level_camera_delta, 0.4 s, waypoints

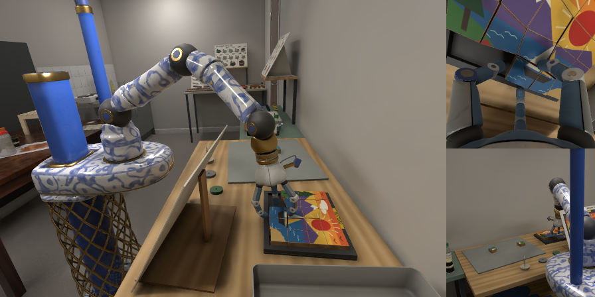R 130 411 575, 16 98 -8, -18 -5 -98, 62, tips 0 -38 146, 35 20 147, -34 19 147. Base. Camera 448, -2 35 94, 100 6 0

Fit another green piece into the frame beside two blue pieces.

R501485505500500500501t500499501i499501500m501500500
